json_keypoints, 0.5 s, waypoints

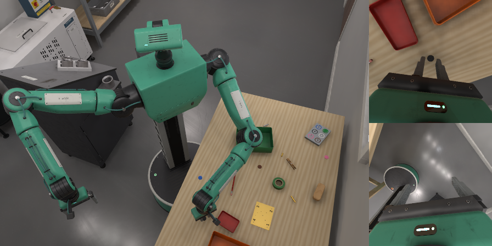R 338 -591 248, 0 0 -100, 0 -100 0, 110. L 572 -115 42, 1 0 -100, 0 -100 0, 29. Base. Camera 995 -298 1433, -56 21 -80, 45 89 -9
{"right": {"points": [338.4, -591.5, 368.2, 338.2, -526.3, 248.4, 338.3, -656.3, 248.1]}, "left": {"points": [571.1, -115.0, 162.4, 572.0, -139.1, 42.3, 572.2, -90.0, 42.5]}, "base": [0.0, 0.0, 0.000]}

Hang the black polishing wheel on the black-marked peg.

{"right": {"points": [338.5, -591.2, 368.3, 338.2, -526.1, 248.4, 338.3, -656.1, 248.3]}, "left": {"points": [564.0, -116.7, 134.9, 564.9, -140.8, 14.8, 565.1, -91.7, 15.0]}}
